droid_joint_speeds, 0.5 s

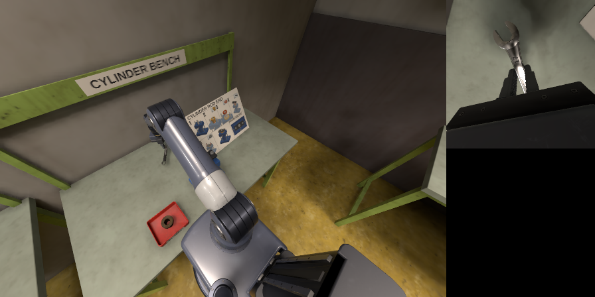R joints 3 70 49 0 61 -147, 671 -34 57, 0 0 -100, -59 -81 0, 18. Torso joints 541. Base. Camera -2 102 780, 45 -42 -78, -68 -73 0

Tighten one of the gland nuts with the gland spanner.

[-0.07, -0.74, 0.95, 0.00, -0.21, 1.40, 1.00, 0.000, 0.000, 0.000, 0.000]
